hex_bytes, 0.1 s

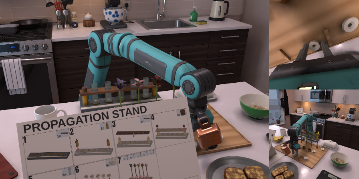R 191 556 757, 0 100 0, 100 0 5, 46. Camera 582, 0 42 91, 100 1 0

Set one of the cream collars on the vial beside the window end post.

800800800800800800A3C
